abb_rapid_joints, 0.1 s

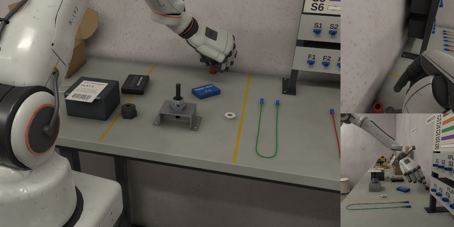R joints 1 45 83 -78 41 133, 855 -126 917, 52 7 -85, 14 -99 1, 21, tips 22 36 175, 22 96 177, 9 62 104, -14 57 92, -30 56 83. Torso joints 539. Camera -302 -378 1418, 81 29 -51, 34 -94 0
MoveAbsJ [1.2,44.9,83.1,-78.0,41.0,133.1], vmax, fine, tool0;
g_MoveTo 21.2;
Set_thumb [22.0,36.2,175.4];
Set_index [22.2,95.6,177.1];
Set_middle [8.6,61.6,103.6];
Set_ring [-13.8,57.1,92.4];
Set_little [-30.4,55.9,83.2];
Set_torso [538.9];

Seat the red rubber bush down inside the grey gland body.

MoveAbsJ [0.4,45.0,83.8,-80.3,41.4,137.3], vmax, fine, tool0;
g_MoveTo 30.1;
Set_thumb [21.3,29.7,176.5];
Set_index [20.6,102.1,178.2];
Set_middle [8.5,61.7,106.1];
Set_ring [-13.8,57.2,94.3];
Set_little [-30.2,55.9,85.1];
